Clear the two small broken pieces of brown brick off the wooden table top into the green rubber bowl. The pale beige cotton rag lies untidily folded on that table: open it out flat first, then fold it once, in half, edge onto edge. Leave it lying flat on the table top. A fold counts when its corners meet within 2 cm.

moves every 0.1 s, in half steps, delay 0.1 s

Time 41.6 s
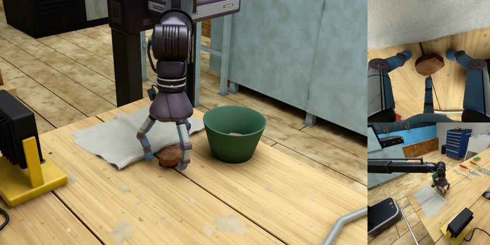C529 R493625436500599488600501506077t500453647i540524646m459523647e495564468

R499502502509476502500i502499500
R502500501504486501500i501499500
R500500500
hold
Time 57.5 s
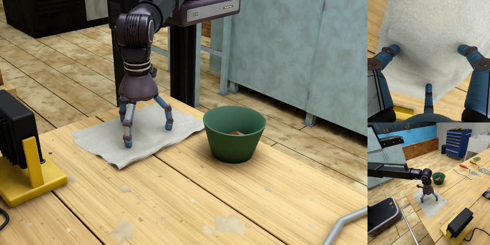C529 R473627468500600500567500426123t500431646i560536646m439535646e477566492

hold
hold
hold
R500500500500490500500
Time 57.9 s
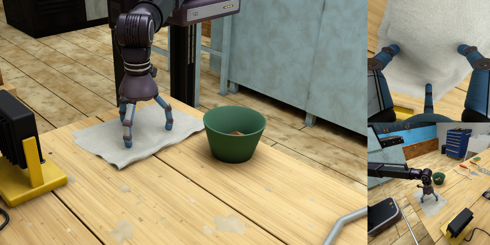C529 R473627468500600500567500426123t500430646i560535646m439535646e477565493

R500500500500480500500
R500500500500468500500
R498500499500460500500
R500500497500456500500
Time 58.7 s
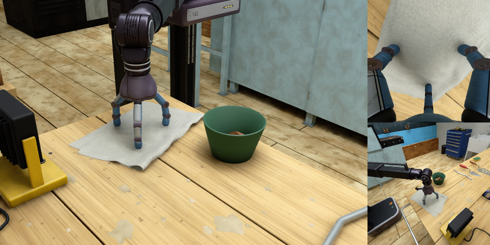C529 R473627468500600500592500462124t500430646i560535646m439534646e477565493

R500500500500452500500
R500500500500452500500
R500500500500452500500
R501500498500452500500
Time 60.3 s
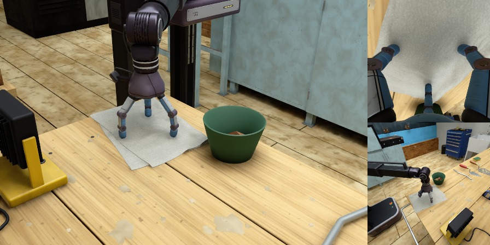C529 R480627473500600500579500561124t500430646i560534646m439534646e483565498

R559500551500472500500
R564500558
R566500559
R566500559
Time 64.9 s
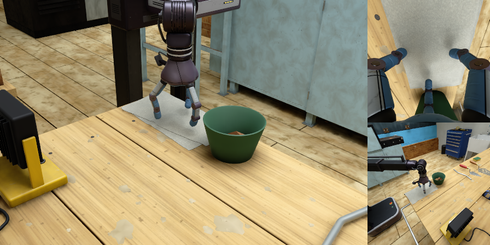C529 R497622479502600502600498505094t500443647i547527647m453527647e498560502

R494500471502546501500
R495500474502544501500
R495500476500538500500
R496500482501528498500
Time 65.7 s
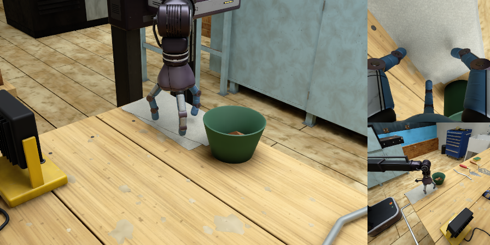C529 R496622472502600502595498469097t500443647i549529647m451529647e496560496

hold
hold
Rt500499500i501500500m499500500
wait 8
R502500494
R504500488
hold
hold
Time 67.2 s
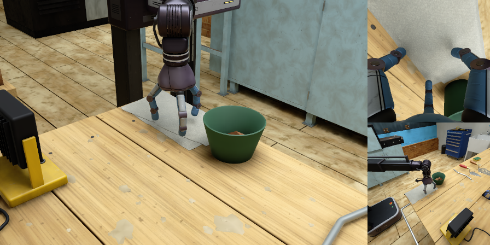C529 R496622471502600502595498469099t500442647i549529647m451528647e496560495

hold
hold
R500504500
R500514500e500514500
R500522500e500522500
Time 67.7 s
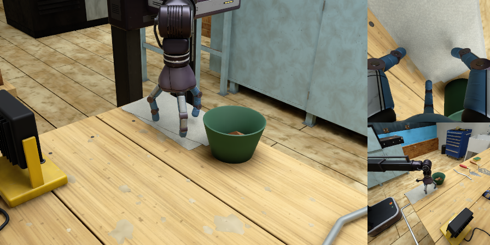C529 R497622471502600502595498469099t500442647i549529647m451528647e497561494

R500524500e500524500
hold
hold
hold
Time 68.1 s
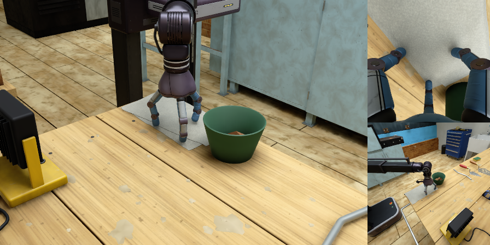C529 R497625471502600502595498469099t500442647i549529647m451528647e497564494

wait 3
R500504500
R500506500
R500508500
R500510500
R500512500
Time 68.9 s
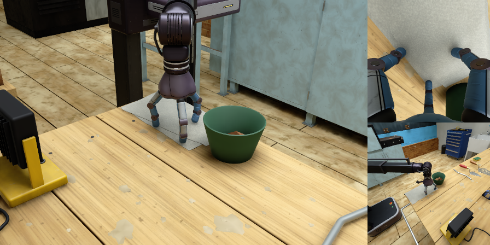C529 R496626471502600502595498469099t500442647i549529647m450529646e496565495

R501500498e500498500
hold
Rm500500501
hold
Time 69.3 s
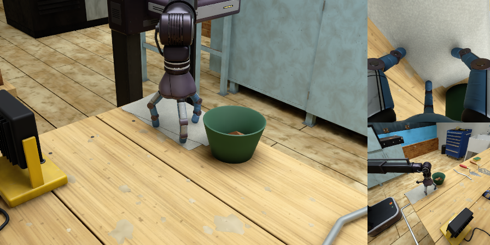C529 R497626471502600501595499469099t500442647i550529647m450528646e497565495

hold
hold
R498502499
R498504499
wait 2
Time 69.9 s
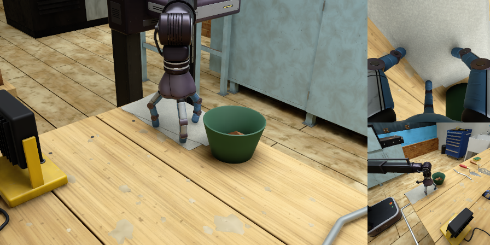C529 R496626471502600501595498469099t500442647i550529647m450529646e497565495

hold
R510502507
R522502517
R536502529
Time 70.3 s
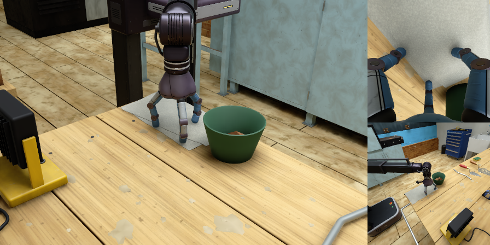C529 R497626471502600501595499469100t500442647i550529647m448528646e498565496

R547502540
R552502544
R554502548
R555502546
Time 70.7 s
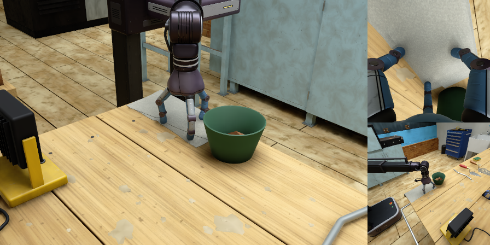C529 R504627477502600501595499469102t500440647i549528647m445528646e504565503

R554502545
R546502539
R537502530
R523502519502500497500
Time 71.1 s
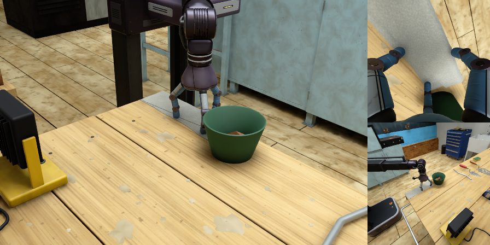C529 R512627484501600501595499469103t500440646i550529647m445528646e511565509

hold
hold
R504502501
hold
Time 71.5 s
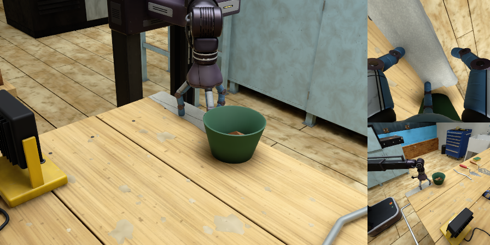C529 R513627486501600500595499469103t500440646i550529647m445528646e512565511

hold
hold
hold
hold
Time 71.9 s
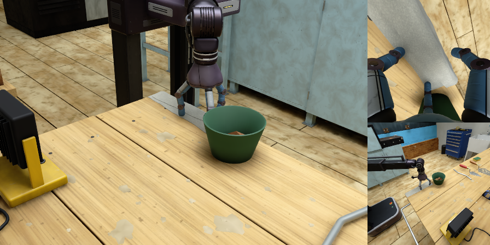C529 R513627486501600500595499469103t500440646i550529647m445528646e512565511

hold
hold
hold
R516502512
R528502523
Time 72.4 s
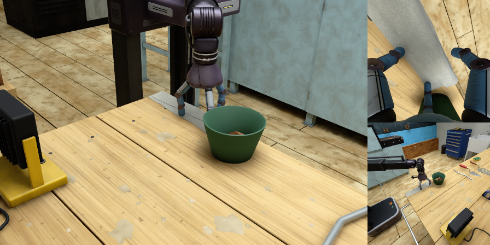C529 R514627486501600500595499469103t500440646i550529647m445528646e512565511

R528502523
R519502514
hold
hold
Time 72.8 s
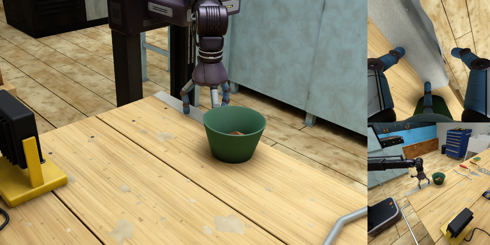C529 R517627489501600500595499469103t500440646i550529647m445528646e515565514

hold
hold
hold
hold
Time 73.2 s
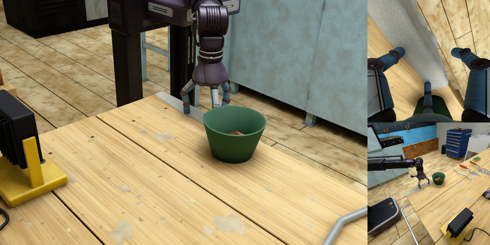C529 R517627489501600500595499469103t500440646i550529647m445528646e515565514

hold
hold
hold
hold
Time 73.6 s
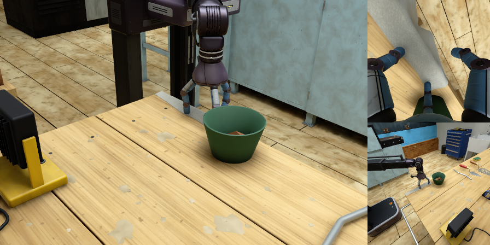C529 R517627489501600500595499469103t500440646i550529647m445528646e515565514

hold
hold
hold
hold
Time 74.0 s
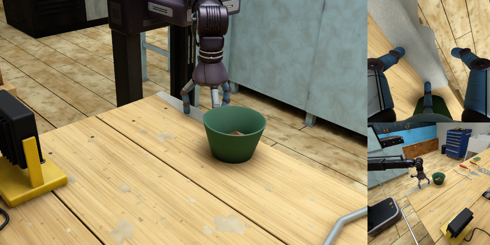C529 R517627489501600500595499469103t500440646i550529647m445528646e515565514

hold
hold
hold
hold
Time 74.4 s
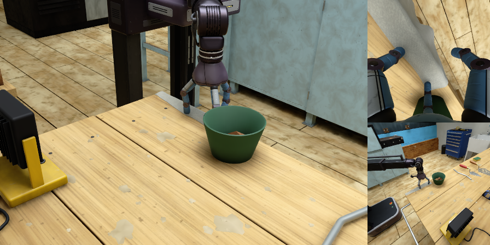C529 R517627489501600500595499469103t500440646i550529647m445528646e515565514

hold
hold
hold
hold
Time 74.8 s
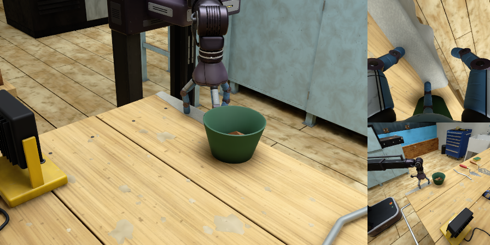C529 R517627489501600500595499469103t500440646i550529647m445528646e515565514

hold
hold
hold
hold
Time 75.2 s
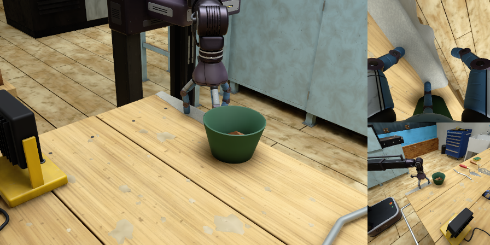C529 R517627489501600500595499469103t500440646i550529647m445528646e515565514

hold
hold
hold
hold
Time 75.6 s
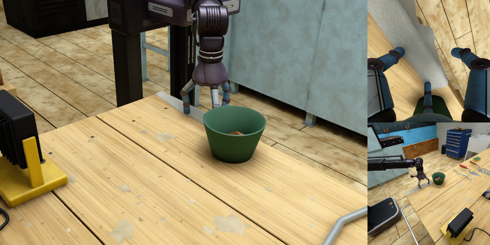C529 R517627489501600501595499469103t500440646i550529647m445528646e515565514

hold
R503500500
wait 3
R492500491502498497500
R478500479501496498500
R465500464501494498500
R451500451501492498500
